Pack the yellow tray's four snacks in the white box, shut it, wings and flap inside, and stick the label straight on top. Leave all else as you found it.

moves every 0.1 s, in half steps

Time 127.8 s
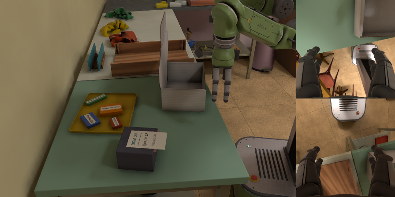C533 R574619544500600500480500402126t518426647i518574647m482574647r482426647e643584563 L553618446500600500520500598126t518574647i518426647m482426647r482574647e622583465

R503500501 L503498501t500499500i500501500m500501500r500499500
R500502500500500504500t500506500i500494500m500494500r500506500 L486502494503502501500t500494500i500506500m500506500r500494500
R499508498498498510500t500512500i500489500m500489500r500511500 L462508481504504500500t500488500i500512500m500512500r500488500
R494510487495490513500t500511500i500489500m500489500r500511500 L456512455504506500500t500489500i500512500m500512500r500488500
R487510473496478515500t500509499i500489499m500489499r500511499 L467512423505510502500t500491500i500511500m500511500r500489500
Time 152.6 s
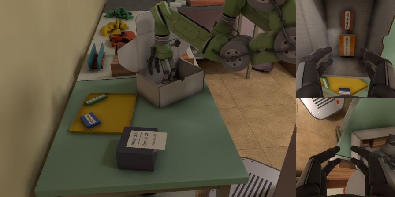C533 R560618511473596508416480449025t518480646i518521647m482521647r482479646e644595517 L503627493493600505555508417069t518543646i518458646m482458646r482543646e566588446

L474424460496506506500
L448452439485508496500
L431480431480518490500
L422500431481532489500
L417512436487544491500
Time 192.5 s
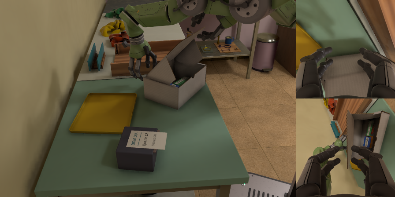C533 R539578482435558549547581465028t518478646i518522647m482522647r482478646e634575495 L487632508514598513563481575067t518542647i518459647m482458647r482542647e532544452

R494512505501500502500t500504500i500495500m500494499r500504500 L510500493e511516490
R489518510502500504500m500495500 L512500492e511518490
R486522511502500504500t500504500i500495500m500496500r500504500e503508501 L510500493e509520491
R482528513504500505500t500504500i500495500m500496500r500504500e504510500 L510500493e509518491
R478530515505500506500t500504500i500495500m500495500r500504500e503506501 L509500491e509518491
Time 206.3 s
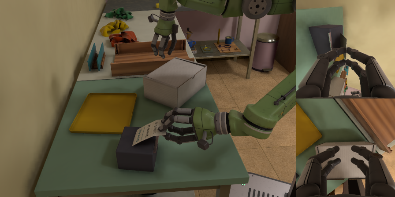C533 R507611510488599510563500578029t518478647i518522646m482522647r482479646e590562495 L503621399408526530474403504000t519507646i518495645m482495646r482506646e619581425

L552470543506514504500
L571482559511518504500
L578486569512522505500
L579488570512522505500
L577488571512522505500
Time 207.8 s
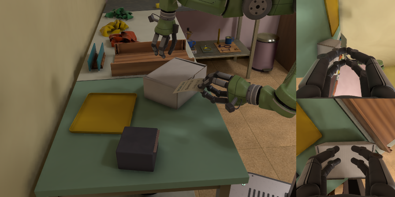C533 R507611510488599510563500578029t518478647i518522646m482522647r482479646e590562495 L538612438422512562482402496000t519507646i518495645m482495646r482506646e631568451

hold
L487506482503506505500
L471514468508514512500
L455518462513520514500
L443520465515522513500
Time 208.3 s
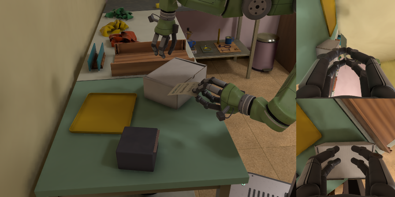C533 R507611510488599510563500578029t518478647i518522646m482522647r482479646e590562495 L532614433427504569488401492000t519507646i518495645m482495646r482506646e626580440

L427514478518522514500
L418506496519522511500
L416498519513518509500
L418490542508512507500
L430484561503506505500
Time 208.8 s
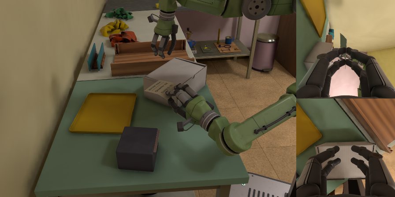C533 R507611510488599510563499578029t518478647i518522646m482522647r482479646e590562495 L510615436442486580495402479000t519507646i518495645m482495646r482506646e613595411

L442482573496500506500
L457480581493494508500
L472480585488490508500
L488480579485488510500
L502478572485484510500
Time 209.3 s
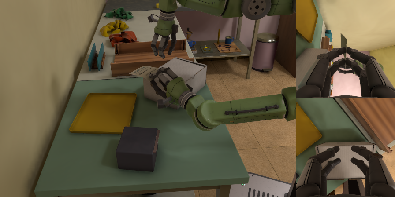C533 R507611510488599510563499578029t518478647i518522646m482522647r482479646e590562495 L498610457440487579503401486000t519507646i518495645m482495646r482506646e609597399

L515480562484482508500
L527486551480482505500
L537490540481482503500
L545494534481484498500
L553500530481488489500
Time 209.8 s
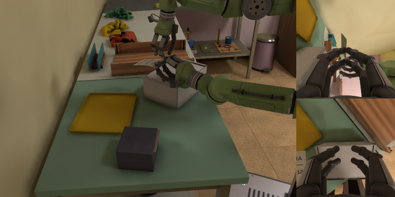C533 R507611510488599510563500578029t518478647i518522646m482522647r482479646e590562495 L505607471429497570507400503000t519507646i518495645m482495646r482506646e612594385

L558504527481490485500
L563506534483494479500
L567508545487500473500e457470463
L563508560491506473500e451490486
L552508570498508477500i500510496m500514493r500483491
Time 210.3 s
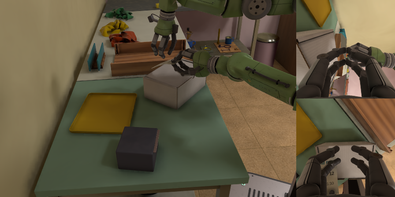C533 R507611510488599510562499578029t518478647i518522646m482522647r482479646e590562495 L521609482429521567487402517000t519507646i518495645m482495646r482506646e604588374

L534506570501508484500
L519504562503506492500
L509502538
L505500511501502497500
hold
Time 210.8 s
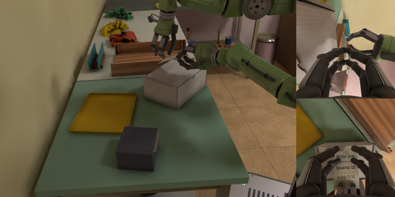C533 R507611510488599510563500578029t518478647i518522646m482522647r482479646e590562495 L526610495433526570480403516000t519506645i518495646m482495646r482506646e597590380

hold
hold
hold
L501502502
L501502502
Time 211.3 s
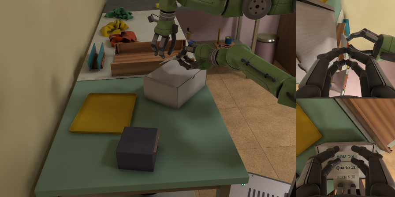C533 R507611510488599510563500578029t518478647i518522646m482522647r482479646e590562495 L526610495434526570480403516000t519506645i518495646m482495646r482506646e597590380

hold
hold
R504512498e504498500 L501510497496500495500t500493497i500508497m500511495r500486493e500486504
R505526497 L499524494491500491500t500495497i500505498m500509496r500489494
R507536496 L499528494488498484500t500496498i500504498m500507497r500490495
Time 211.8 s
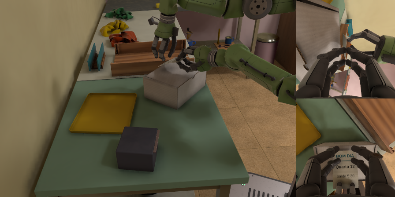C533 R508615510488599510563499578029t518478647i518522646m482522647r482479646e591562495 L525614494435532569475405521000t519507646i518495646m482494646r482506646e597588381

R509542496 L502526495483498479500i500503499m500506498r500491496
R506540495 L507518496483500479500t500497499m500505498r500493497
R507540496 L509512496486500480500i500503499
R505528497 L507506496492500488500m500505498r500494497
R504516498 Lt500497499i500502499
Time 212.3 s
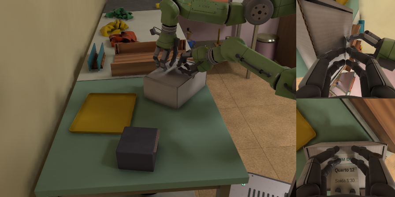C533 R509624509488599510563500578029t518478647i518522646m482522646r482479646e593567495 L527619493441549564461413531000t519507646i518494646m482494646r482506646e597585383

Lm500504498r500495497
R503506501
Rr500498501 Lt500498499
Lm500504499r500495498
hold
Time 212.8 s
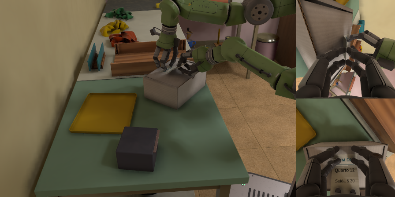C533 R509624509488599510562500578029t518478647i518522646m482522646r482479646e592567495 L526619493441549564461413531000t519507646i518494646m482494646r482507646e597585383

hold
L501500502t500499499i500501500m500502499r500497499
Rr500497501 Lt500499500i500501500m500500499r500499500
Rm500501501 Lt500501500i500499500m500499500r500501500
Rr500497502 Lt500502500i500498500m500498500r500502500
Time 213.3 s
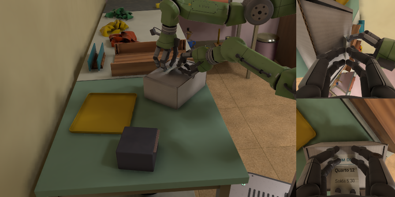C533 R509624509488599510562500578029t518478647i518522646m482522646r482479646e592567495 L526619493441549564461413530000t519508646i518493646m482493646r482508646e596585384

Lt500503500i500497500m500497500r500503500
Lt500503500i500497500m500496500r500503500
Rm500501501 Lt500505500i500494500m500492500r500505500
Rr500496501 Lm500492500r500505500
R503508501 Lm500492500
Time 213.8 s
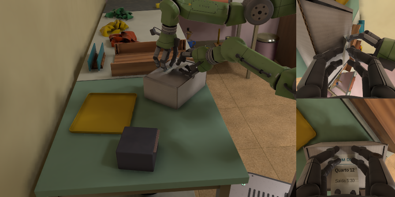C533 R509624509488599510562500578029t518478647i518522646m482522647r482479646e592567495 L526619493441549564461413530011t519514646i518487646m482485646r482513646e596585384

Rr500495501 Lm500495501
L500500500i500499500
Rr500495502
L500502500497500499500
Lm500500501
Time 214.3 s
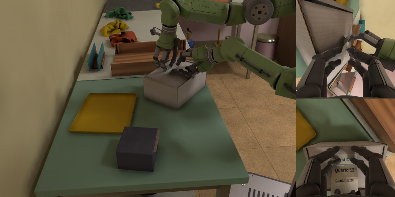C533 R509624509488599510562500578029t518478647i518522646m482521646r482479646e592567495 L526619493441550564461413531013t519514646i518485646m482482647r482515646e596585384

Rm500502501 L501500502500500500500m500501500
Lm500502500
Rr500494502 Lm500502500
L507498496m500502500
L518498491
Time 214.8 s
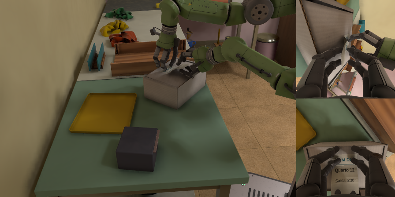C533 R509624509488599510562500578029t518478647i518522646m482522647r482479646e592567495 L527619493441549564461413531013t519514646i518485646m482484647r482515646e596585383

L530500483m500501500
Rm500502501 L539504474
L550510465
Rr500493502 L560518455
Rm500503501 L553536463
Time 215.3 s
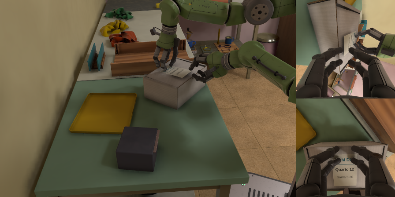C533 R509624509488599510562500578029t518478647i518522646m482521647r482479646e592567495 L540622484441549564461413531013t519514646i518485646m482485647r482515646e597583371

L534562483
L515568504
L500554513
L495532513
Rr500492502 L496514506
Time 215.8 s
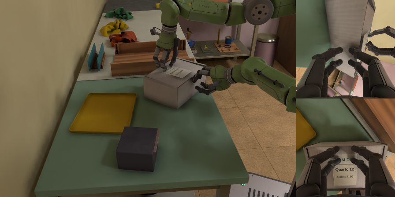C533 R509624509488599510562500578029t518478647i518522646m482522646r482479646e592567495 L542635485441549564461413531013t519514646i518485646m482485647r482515646e594586371

hold
Lt500501501
hold
R509508496
R522508485
R532508475m500503501
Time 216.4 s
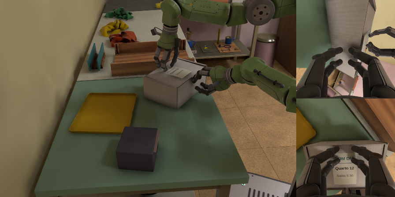C533 R510624507488599510563500578029t518478647i518522646m482523647r482476647e594567494 L542635485441549564461413531013t518514646i518485646m482485647r482515646e594586371

R540510472
R541510471r500496501
R541510471r500498501 Lt500502500
R541510469m500501501r500499501
R540510472r500500501
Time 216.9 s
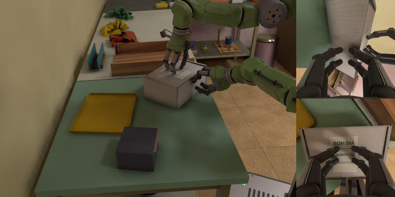C533 R519625500487599510563500578029t518478647i518522646m482524647r482474647e604570492 L542635485441549564461413531013t518514646i518485646m482485647r482515646e594586371

R540510472m500500501r500501500 Lt500502501
R538510473m500499500r500501500
R530508479r500502500
R517508489 Lt500503501
Rm500501500r500502500
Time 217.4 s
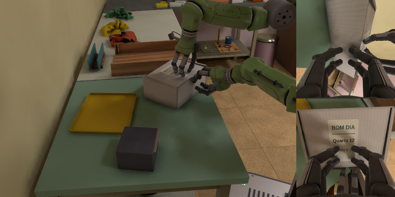C533 R527625494488599510563500578029t518478647i518522646m482522647r482476647e611571490 L542635484441549564461413531013t518515646i518485646m482485647r482515646e594586371

hold
Rr500502500
R504494500t500495500i500506500m500507500r500495500 L505494497t500509501i500494500m500494499r500506500
R506472504t500489500i500512500m500515500r500488500 L513486491t500517501i500488501m500489500r500512501
R510446515t500487500i500513500m500515500r500486500e504490503 L513472480t500523500i500484501m500484500r500517501
R519430531m500508500r500491500e507496505 L503456470t500516499i500483500m500484500r500517500e510486466
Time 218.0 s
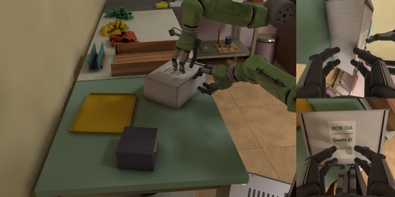C533 R528620496488599510562500578047t518468647i518531647m482534647r482468647e611569490 L544632482441550564461413531039t518530647i518476647m482476647r482524647e594584368

R528422544t500496500e509496509 L494446465t500506499
R534424552e510492511 L488444466
R532432551 L486448471i500498500m500497500
R526450543e504490507 L489464477t500499500
R516468528e498500505 L491476487
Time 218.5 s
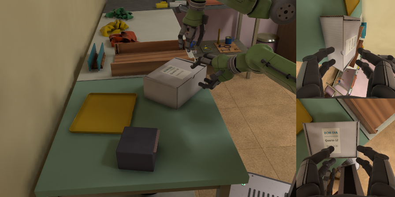C533 R535601508487599510562500578055t518464647i518536646m482536647r482464647e614567493 L541619474441550564461413531056t518537646i518464647m482464647r482536647e601577361

R506486513
hold
hold
hold
hold
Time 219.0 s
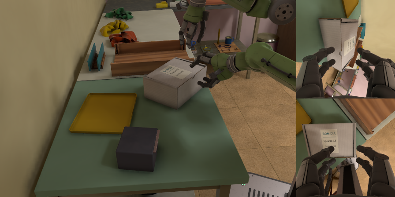C533 R536600509488599510562500578056t518464647i518536646m482536647r482464647e614567493 L540618473441549564461413531056t518536646i518464647m482464647r482536647e602577361

hold
hold
hold
hold
hold
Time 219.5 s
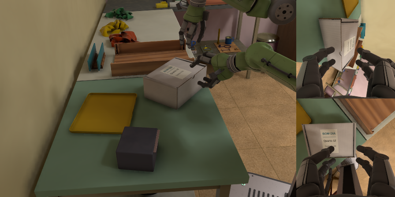C533 R536600509488599510563500578056t518464647i518536646m482536647r482464647e614567493 L540618473441549564461413531056t518536646i518464647m482464647r482536647e602577361

hold
